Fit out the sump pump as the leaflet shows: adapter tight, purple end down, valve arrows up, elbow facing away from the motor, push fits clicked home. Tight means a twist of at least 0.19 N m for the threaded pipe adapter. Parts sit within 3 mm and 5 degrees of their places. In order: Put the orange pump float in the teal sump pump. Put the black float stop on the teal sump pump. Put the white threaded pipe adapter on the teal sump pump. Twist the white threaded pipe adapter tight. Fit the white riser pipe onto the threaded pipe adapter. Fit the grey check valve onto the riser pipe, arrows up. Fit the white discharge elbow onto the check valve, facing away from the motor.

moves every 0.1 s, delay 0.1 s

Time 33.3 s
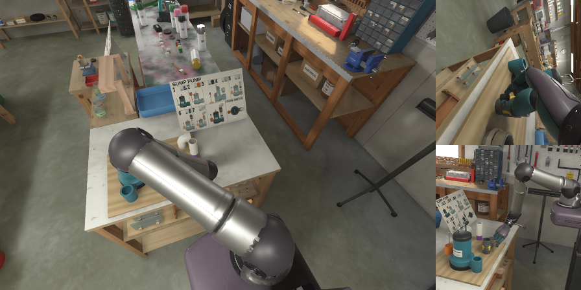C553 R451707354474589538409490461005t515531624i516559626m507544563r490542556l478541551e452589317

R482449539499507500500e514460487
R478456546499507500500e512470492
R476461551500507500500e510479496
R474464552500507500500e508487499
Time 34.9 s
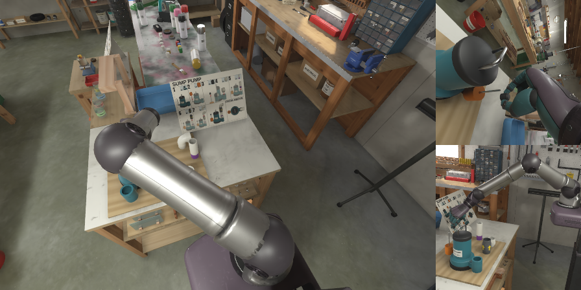C553 R400674397486589543401490489004t514533624i518559625m507545562r490543555l478542551e453580311

Rt502516495i501483493
Rt502510497i500489496
Rt502507498i500491497
hold
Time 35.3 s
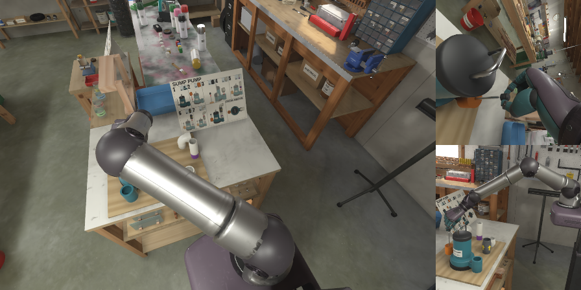C553 R395677399486589544401490491005t514532624i516559625m507545562r490543555l478542551e452584312

Rt501508498
R501500499
R501502499
R501504499500500499500
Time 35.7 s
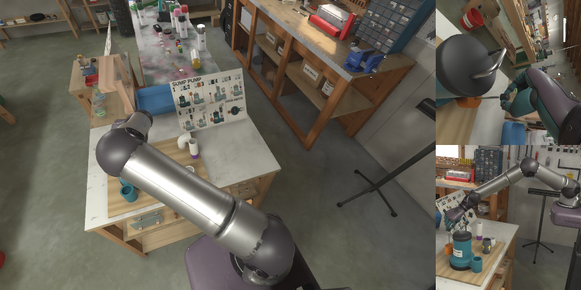C553 R395677399486589544401489491006t515531624i516559625m507545562r490543555l478542551e452584312

R501505499
R501506499
R501506499
R502507499
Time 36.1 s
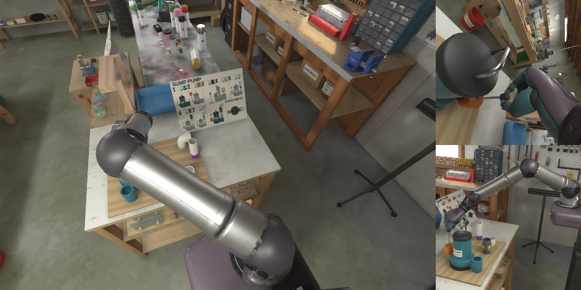C553 R394678398487589544401490491006t515531624i516559625m507545562r490543555l478542551e451585312

R502506500
R502508500t501511497i502489496
R501499500t501513496i502487495
Rt502515496i502486495
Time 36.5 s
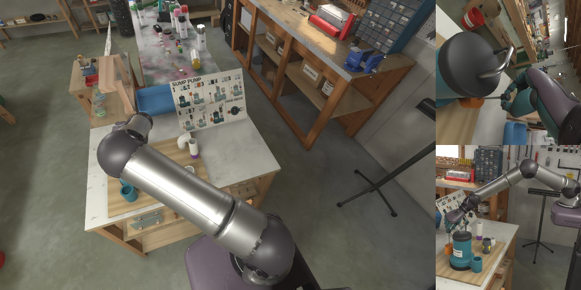C553 R394680399487589544401490491005t514532624i516558625m507545562r490543555l478542551e451586313

hold
hold
hold
hold
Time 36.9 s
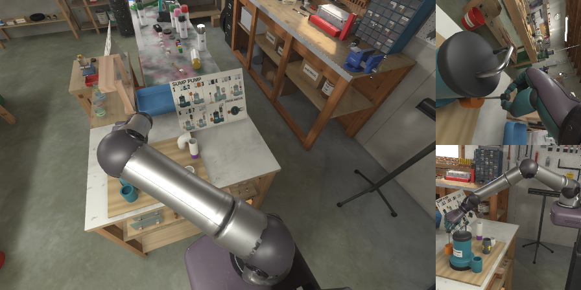C553 R394680398487589544401490491005t514532624i516559625m507545562r490543555l478542551e451586312

R502494499t502511497i502487496
R502492499t501508498i501491497
R502492499
hold
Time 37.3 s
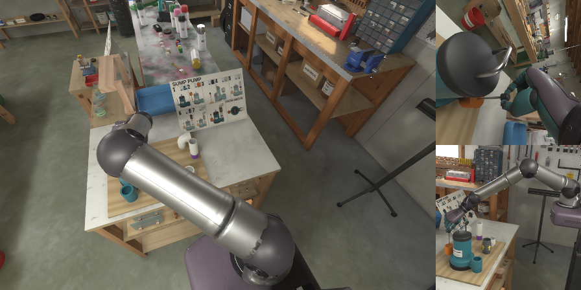C553 R394679398487589544401490491005t515532624i516559625m507545562r490543555l478542551e451585312

hold
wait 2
R501500500
R501502500500501499500
R501504500
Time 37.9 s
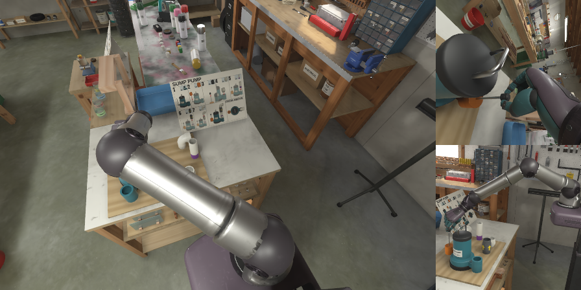C553 R394678398487589544401490491006t515532624i516559625m507545562r490543555l478542551e452584312

R502506500
R502506500
R502506500
R502506499
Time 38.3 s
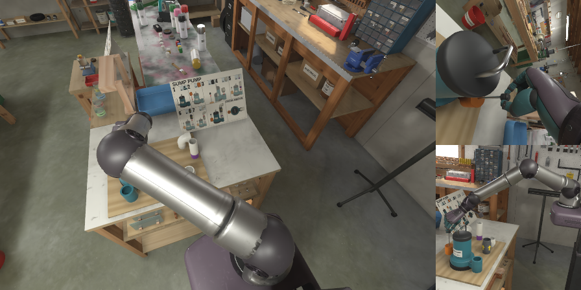C553 R395680399488589544401491491005t515532624i516559625m507545562r490543555l478542551e451586312

R502507499
R502507499
R502507499
R502506499
